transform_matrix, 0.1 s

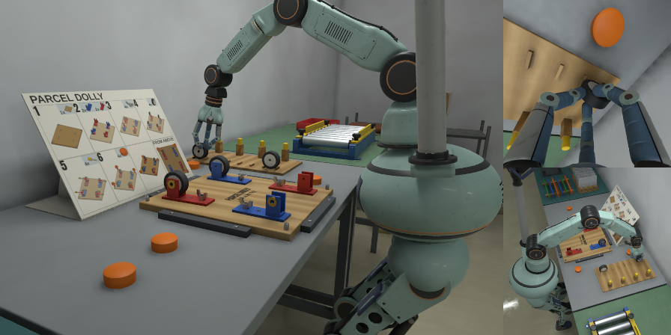R 636 -97 864, 22 0 -98, 98 -1 22, 18, tips 0 -11 146, 16 9 146, -18 10 146. Base. Camera -85 1037 1114, 41 -88 -24, -90 -43 2
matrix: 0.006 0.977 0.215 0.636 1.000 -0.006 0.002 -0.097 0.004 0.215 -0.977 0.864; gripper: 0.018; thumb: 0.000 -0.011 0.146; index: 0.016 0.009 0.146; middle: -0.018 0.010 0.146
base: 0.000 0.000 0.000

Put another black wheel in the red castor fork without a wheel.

matrix: 0.006 0.976 0.215 0.636 1.000 -0.006 0.002 -0.097 0.004 0.215 -0.977 0.864; gripper: 0.000; thumb: 0.000 -0.001 0.141; index: 0.002 0.001 0.139; middle: -0.004 0.002 0.139
